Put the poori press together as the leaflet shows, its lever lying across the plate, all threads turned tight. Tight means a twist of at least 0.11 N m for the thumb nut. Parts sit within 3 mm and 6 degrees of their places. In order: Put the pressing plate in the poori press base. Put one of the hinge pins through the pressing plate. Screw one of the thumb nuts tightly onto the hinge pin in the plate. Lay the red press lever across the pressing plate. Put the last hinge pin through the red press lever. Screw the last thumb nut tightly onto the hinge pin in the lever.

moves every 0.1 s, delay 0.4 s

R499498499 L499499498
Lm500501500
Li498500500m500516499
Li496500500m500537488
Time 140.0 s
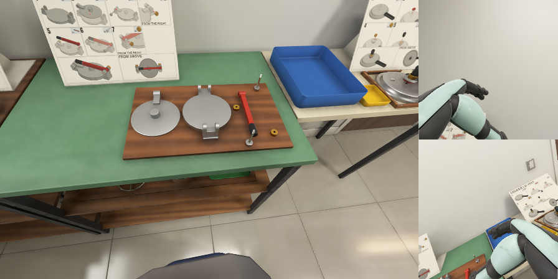C555 R592530314417537541547507588081t513490603i518589604m503590605e628579243 L473494317570536561548539422081t513510603i518411604m503411605e401539280 E490541

L499498499i496500500m501547468
Li497500500m502535463
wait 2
Lm500501494
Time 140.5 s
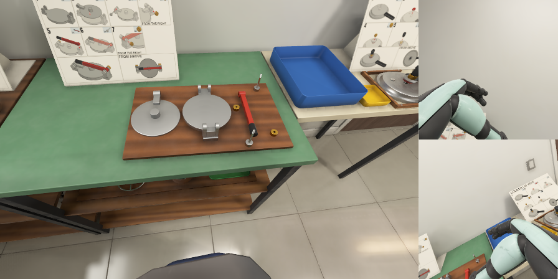C555 R592530315417537541547507588081t513490603i518589604m503590605e628579243 L473494317570536561548539422078t513510603i516411604m503429603e401539280 E490541

Lm500500496
R498499499 Lm500500497
R495499503
R490500510499499500500
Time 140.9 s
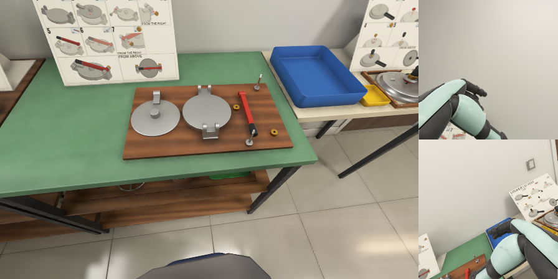C555 R592530315417537541547507588081t513490603i518589604m503590605e628579243 L473494317570536561548539422061t513510603i513411604m505464566e401539280 E490541

R482501517498498500500e498496518
R475503524498498499500e496496525
R469504528499497498500e495493528
R463505531499497497500e494490531
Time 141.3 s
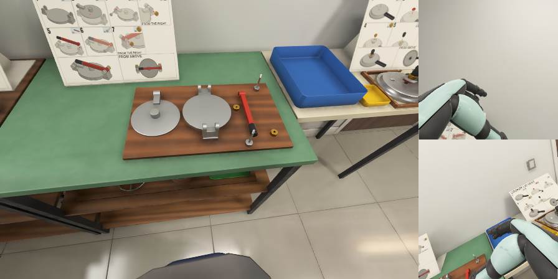C555 R590530316417537541547507588081t513490603i518589604m503590605e628579244 L473494317570536561548539422061t513511603i513411604m505464563e401539281 E490541

R457506532499498495500e493486534
R454507532500498493500e492482534
R453508530501499492500e491480533
R454509527502500490500e490478532
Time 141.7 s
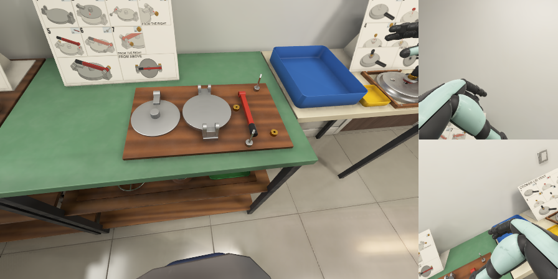C555 R579533328416540536543509590081t513490603i518589604m503590605e627576253 L473494317570536561548539422061t513511603i513411604m505464563e401539280 E490541

R457511525503500489500e490476529
R462512522504500489500e491475524
R469512519505501488500e492475520
R476512517506502488500e493476516
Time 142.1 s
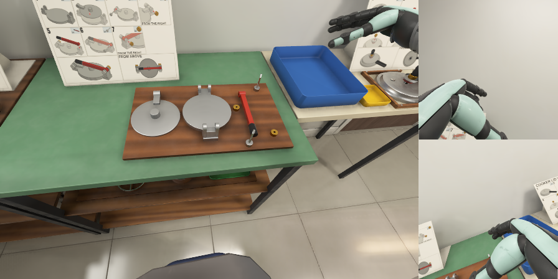C555 R559537342420550534541505591081t513490603i518589604m503590605e624568268 L473494317570536561548539422061t513511603i513411604m505464563e401539280 E490541

R482511515507502489500e494478512
R488509512506501490500e495481509
R493508510505501492500e497485506
R497507508504501493500e496487505
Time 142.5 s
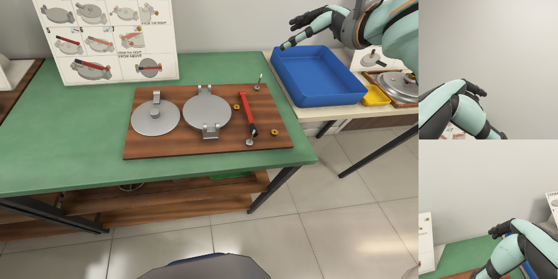C555 R544544352431561538542492590081t513490603i518589604m503590605e621556278 L473494317570536561548539422061t513511603i513411604m505464563e401539280 E490541

R499504505504501495500e497489503
R499502502503501497500e497494503
R499500500501500498500
hold
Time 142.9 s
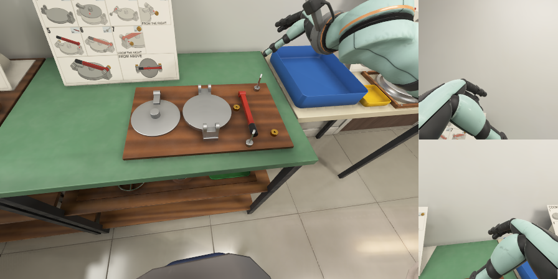C555 R540549358441567544542479588081t513490603i518589604m503590605e619547282 L473494317570536561548539422061t513511603i513411604m505464563e401539280 E490541

hold
hold
hold
R500497498
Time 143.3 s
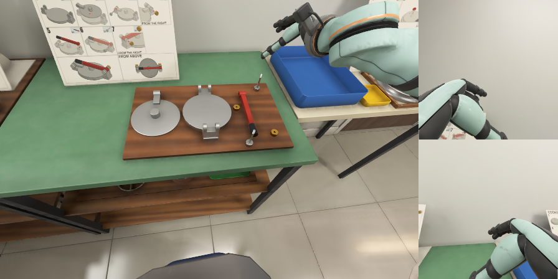C555 R540550360444568547542474587081t513490603i518589604m503590605e618544283 L473494317570536561548539422061t513511603i513411604m505464563e401539280 E490541

R499496497
hold
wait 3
Ri499500500m500489500
Ri497500500m500467492
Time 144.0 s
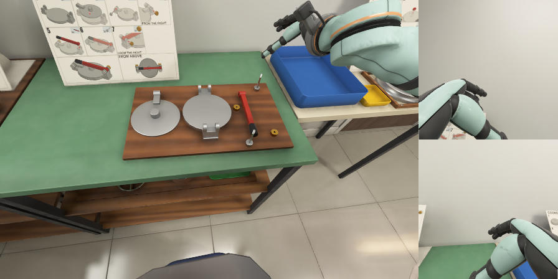C555 R540550359444568547541474587081t513490603i518589604m503590605e618544283 L473494317570536561548539422061t513511603i513411604m505464563e401539280 E490541

Ri496500500m501452473
Ri496500500m502461461
Rm502481467
Rm501495482
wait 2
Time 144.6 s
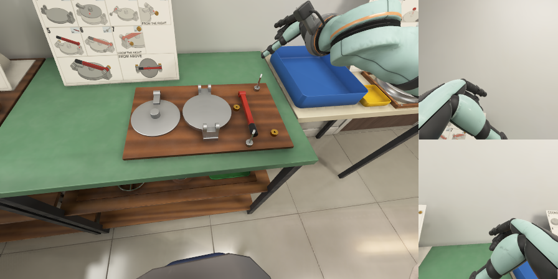C555 R540550359444568547541474587066t513490603i515589604m504547589e618544283 L473494317570536561548539422061t513511603i513411604m505464563e401539280 E490541

B500498497
B498489486
B494476469
B491464454
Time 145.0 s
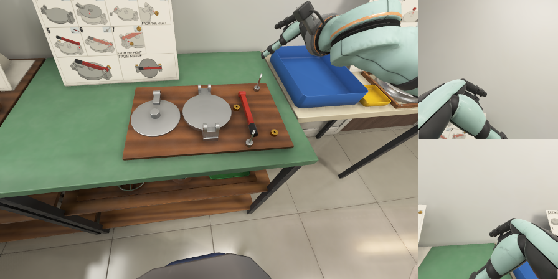C555 R540550359444568547541474587060t513490603i513588604m505537563e618544283 L473494317570536561548539422061t513511603i513411604m505464563e401539280 E490541

B490455444
B489452439
B489454441
B490461450
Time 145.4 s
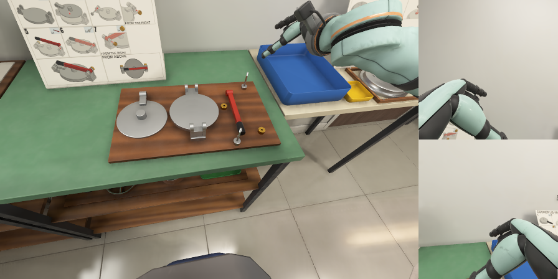C555 R541550359445569547541474587060t513490603i513588604m505537563e618543285 L473494317571535561549538421061t513511603i513411604m505464563e401539278 E490541

B493471463
B497484480
hold
hold
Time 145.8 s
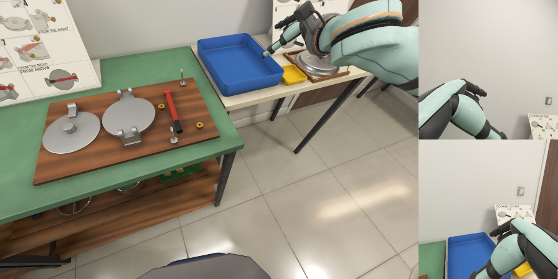C555 R540550359444568547542475587060t513490603i513588604m505537563e613543284 L473494317570537561548539421061t513511603i513411604m505464563e396539277 E490541

hold
hold
hold
hold
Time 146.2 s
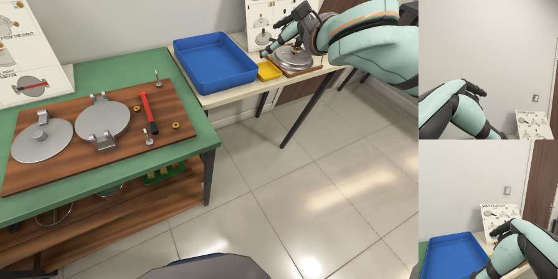C555 R539550360444568547541474587060t513490603i513588604m505537563e617544284 L472494317570536561549539422061t513511603i513411604m505464563e400540280 E490541

hold
hold
hold
hold
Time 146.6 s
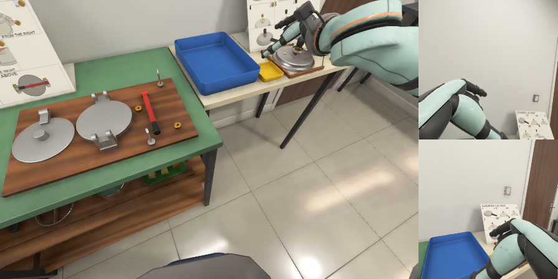C555 R540550359444568547542474587060t513490603i513588604m505537563e618544283 L473494317570536561548539422061t513511603i513411604m505464563e401539280 E490541

E510496
E535488
E568476
E599465
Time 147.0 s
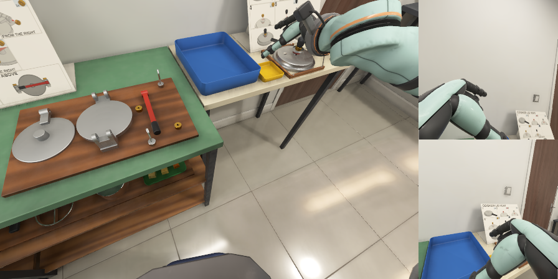C555 R540550360444569547541474587060t513490603i513588604m505537563e618544283 L473494317570536561548539422061t513511603i513411604m505464563e401539280 E490541

E618458
E621457
E605462
E574473
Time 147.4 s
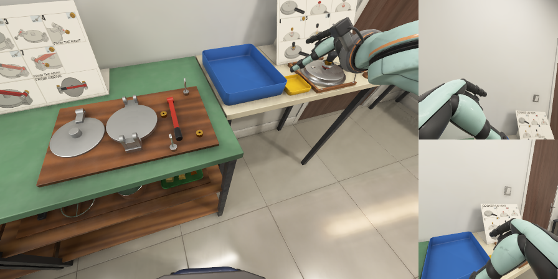C552 R562551350453568556556474579060t513490603i513588604m505537563e626545261 L488495319580536548534539414061t513511603i513411604m505464563e411540296 E500538

hold
hold
hold
hold
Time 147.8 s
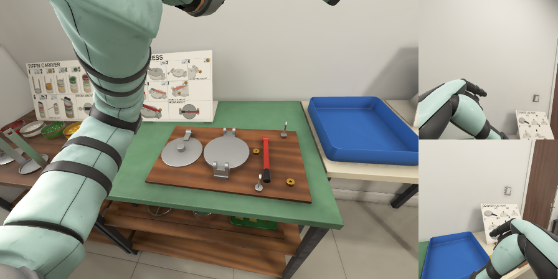C539 R611555305484568571586474544060t513490603i513588604m505537563e626549196 L532499312593536505490539408061t513511603i513411604m505464563e452544327 E529527

hold
hold
hold
L498512516498500505500t500495501i500505501
L498527533497500511500t500489501i500510501
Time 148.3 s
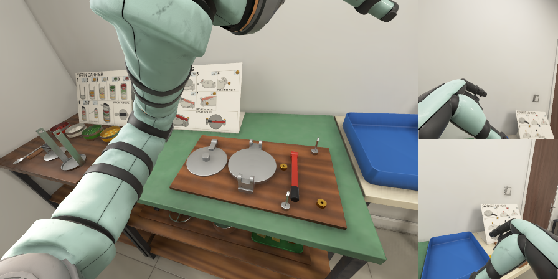C537 R617556294491568572590474536060t513490603i513588604m505537563e622550185 L539500309593536497482539410061t513511603i513411604m505464563e462545331 E534525

L495535541496500513500t500488501i500513501
L493539543495500513500t500487500i500513500
L490541541495500512500t500488500i500513500e480531498
L487542539496501512500t500489500i500505500e481531497
L484542537496501511500t500495500i500505500e479528495
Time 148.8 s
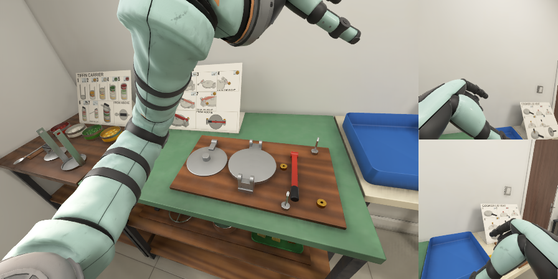C537 R617556294491568572590474536060t513490603i513588604m505537563e622550185 L539509318589546495478534409049t513503605i513419605m505464563e458550331 E534525

L481543536496501510500t500501500i500501500e478527494
L478542533496501510500t500494499i500509499m500500499e478525492
L475543532496501509500t500499500i500501500e478524491
L473542530496501508500t500494500i500506500e478523489
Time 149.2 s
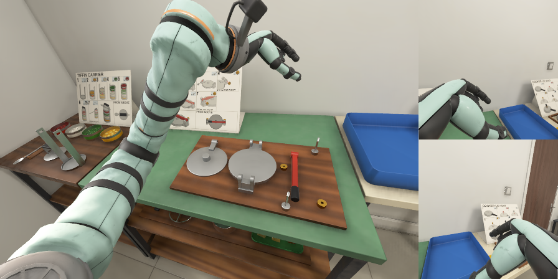C537 R617556294491568572590474536060t513490603i513588604m505537563e622550184 L534528336579561490471522407029t513489605i513432605m505464563e448563331 E534525

L470543528497501508500t500501500i500497500e479522488
L468542526498501508500m500500501e479521487
L466542525498500507500e480519487
L464540523498500506500e480518486
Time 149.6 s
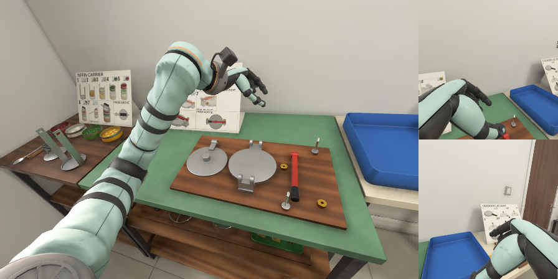C537 R617556294491568572590474536060t513490603i513588604m505537563e623550184 L524548351569570484467512406024t513487604i513436605m505464562e437574327 E534525

L462540521499500507500e481517485
L460539519500500507500e482516484
L459538517501499506500e483515483
L458537515501499506500e484514483
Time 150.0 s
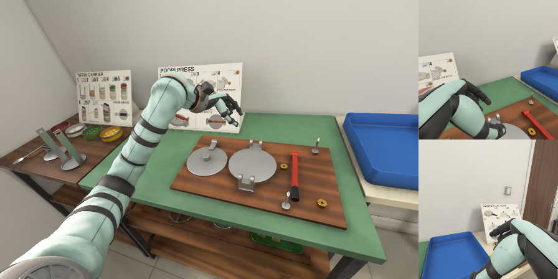C537 R617556294491568572590474536060t513490603i513588604m505537563e623550184 L509568363561576480464504407026t513487604i513434605m505464563e427584321 E534525

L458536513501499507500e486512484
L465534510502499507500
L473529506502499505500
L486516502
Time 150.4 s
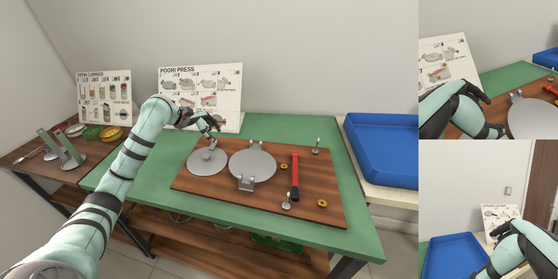C537 R617556294491568572590474536060t513490603i513588604m505537563e623550184 L491586372554582480464501407026t513487604i513434605m505464563e418591314 E534525

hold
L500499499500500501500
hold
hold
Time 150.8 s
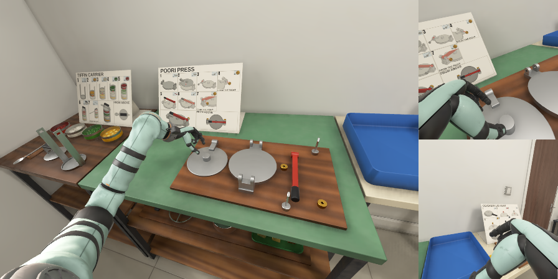C537 R618556294491569572590474536060t513490603i513588604m505537563e623550185 L477601376548586482465500406026t513487604i513434605m505464563e413597306 E534525

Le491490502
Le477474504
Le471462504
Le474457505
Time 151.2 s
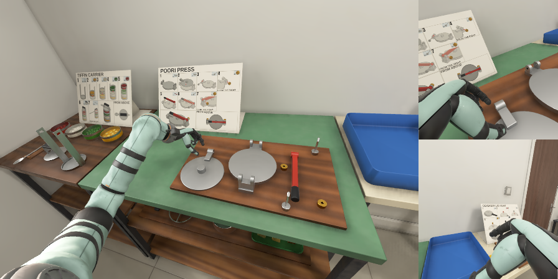C537 R618556294491569572590474536060t513490603i513588604m505537563e623550185 L477601376547586482465500406026t513487604i513434605m505464563e412597306 E534525

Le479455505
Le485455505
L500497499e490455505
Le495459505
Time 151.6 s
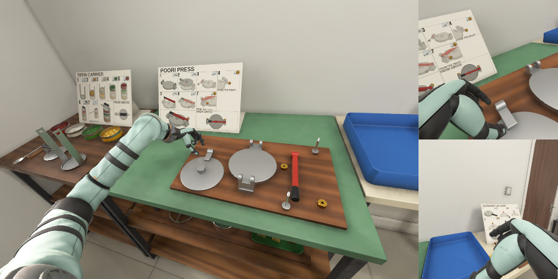C537 R617556294491568572590474536060t513490603i513588604m505537563e623550184 L477601376547587483465500406026t513487604i513434605m505464563e404587307 E534525

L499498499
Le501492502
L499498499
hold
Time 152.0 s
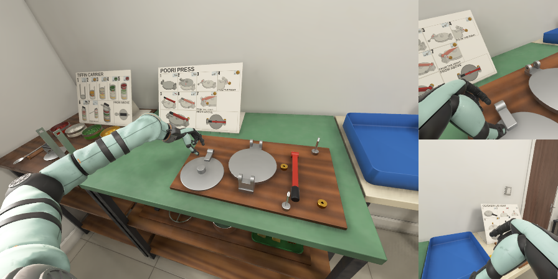C537 R617556294491569572590474536060t513490603i513588604m505537563e623550185 L477601376547587482465500406026t513487604i513434605m505464563e396566309 E534525

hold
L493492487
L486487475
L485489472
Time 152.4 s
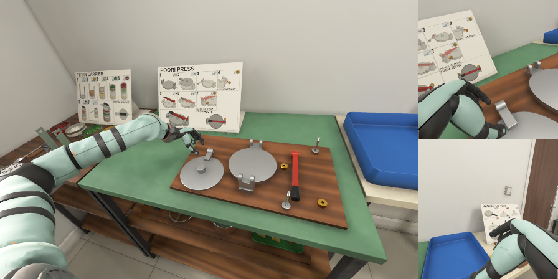C537 R617556294491569572590474536060t513490603i513588604m505537563e623550184 L477601376547586482465500406026t513487604i513434605m505464563e395559309 E534525

L489494474500500500500e490471485
L496503477
L500510481
L501507488
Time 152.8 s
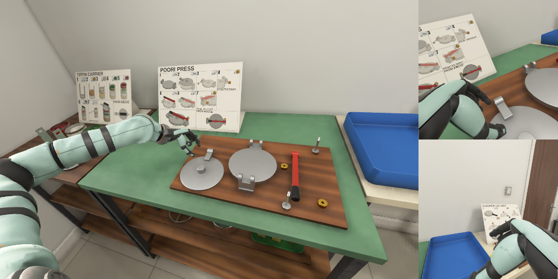C537 R617556294491569572590474536060t513490603i513588604m505537563e623550184 L473598369547586483466500406026t513487604i513434605m505464563e391552305 E534525

hold
hold
hold
hold
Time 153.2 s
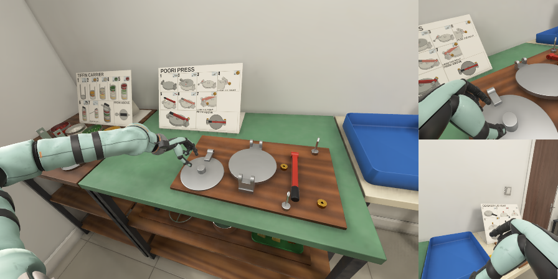C536 R618556294491568572590474536060t513490603i513588604m505537563e623550185 L472600362547586483466501406026t513487604i513434605m505464563e389543301 E534525

hold
L498497498
L497496497
hold
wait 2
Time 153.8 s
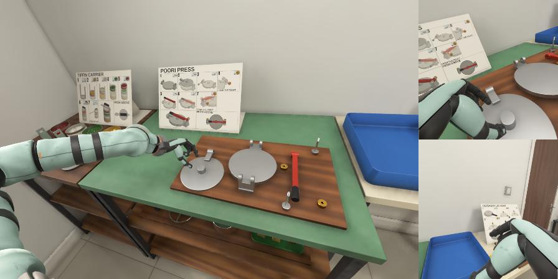C537 R618556294491569572590474536060t513490603i513588604m505537563e623550185 L472601361547586483465500406026t513487604i513434605m505464563e388543301 E534525

R484505505495497499500t500503501i500497501 L504505497500499500500
R468512511490494497500t500508501i500491501 L508512495t500499500
R465516514485490495500t500511501i500488501 L508514496i500501500
R466517514480487493500t500512501i500490500 L507514496t500498500i500502500
